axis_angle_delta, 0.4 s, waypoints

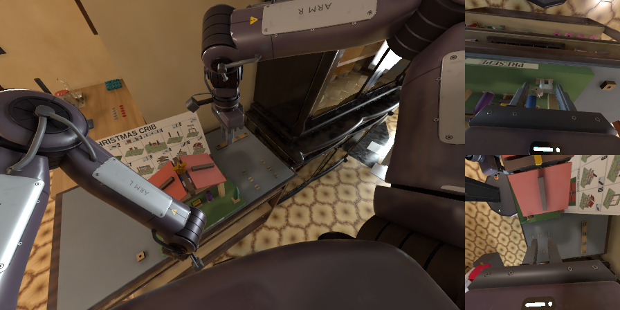R 477 -117 324, 1 0 -100, 98 18 1, 20. L 324 101 57, 40 12 -91, -27 96 1, 53. Base. Head -18 50. Camera 129 -24 676, 60 -19 -77, -30 -95 0

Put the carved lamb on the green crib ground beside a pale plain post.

right position: 0.0 0.0 0.0; rotation: -0.99 -0.13 0.00 0.1
left position: -0.6 -0.1 1.3; gripper: 5.6
base: 0.0 0.0 0.0
